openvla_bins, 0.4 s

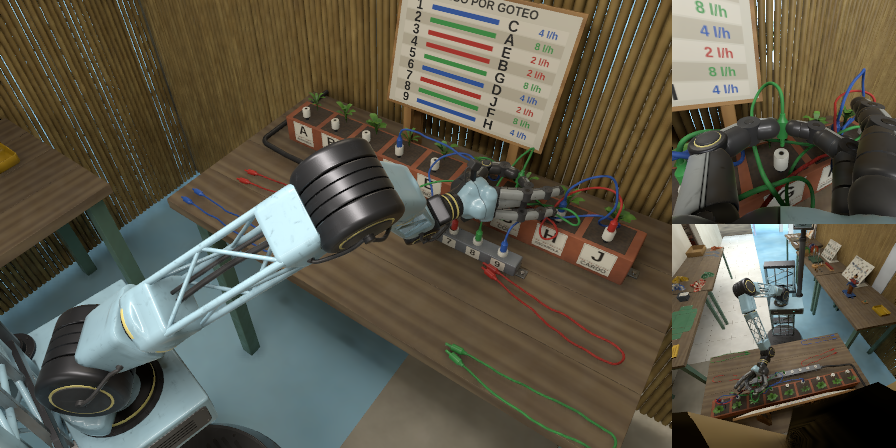R 416 -106 1157, 90 -36 26, 43 63 -65, 6, tips 0 -17 158, 30 95 176, 0 12 160, -30 95 176. Base. Camera 953, -6 -69 -72

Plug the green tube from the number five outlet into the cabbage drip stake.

130 133 134 129 129 127 0 128 128 128 128 128 128 128 128 128 128 128 128 128 128 128
